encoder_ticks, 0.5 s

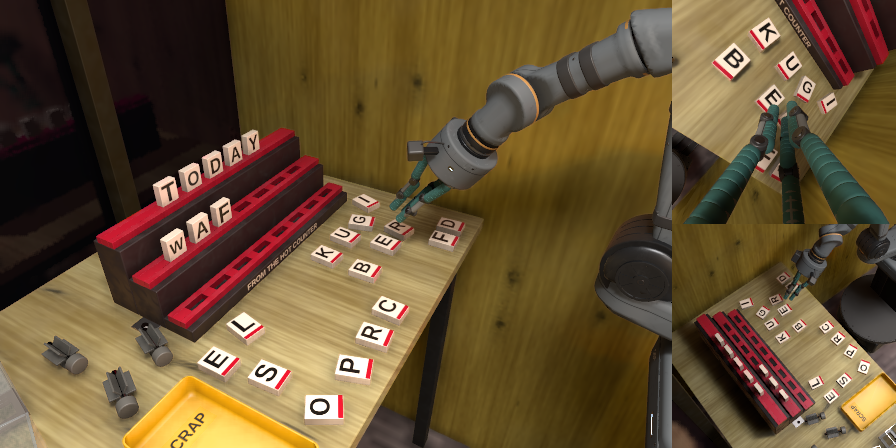R joints 15 -7 -5 130 -1 23 70, 597 -90 91, 56 -5 -83, 83 5 56, 14. Torso joints 576. Base. Camera 323 637 571, 41 -72 -55, -87 -50 0
2221,1971,1996,3530,2040,2313,2840,14,576,0,0,2048

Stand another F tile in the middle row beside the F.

2315,1972,2121,3384,1944,2625,2690,14,576,0,0,2048
